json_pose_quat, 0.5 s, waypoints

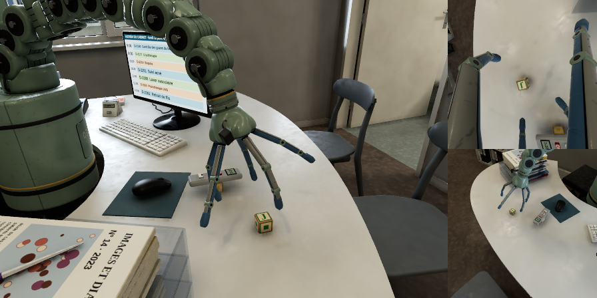R 547 -496 835, 23 -21 -95, -25 93 -27, 162, tips 0 -84 192, 139 -45 165, 52 72 192, -52 72 192, -138 -45 165. Camera 360 -1006 1205, 22 88 -43, 96 -26 -4
{"arm": {"position": [0.547, -0.496, 0.835], "rotation": [0.099, -0.141, 0.977, -0.123], "gripper": 0.162, "thumb": [0.000, -0.084, 0.192], "index": [0.139, -0.045, 0.165], "middle": [0.052, 0.072, 0.192], "ring": [-0.052, 0.072, 0.192], "little": [-0.138, -0.045, 0.165]}}

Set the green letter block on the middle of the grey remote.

{"arm": {"position": [0.553, -0.487, 0.819], "rotation": [0.121, -0.033, 0.986, -0.110], "gripper": 0.127, "thumb": [0.000, -0.074, 0.192], "index": [0.139, -0.045, 0.166], "middle": [0.038, 0.052, 0.191], "ring": [-0.039, 0.054, 0.192]}}
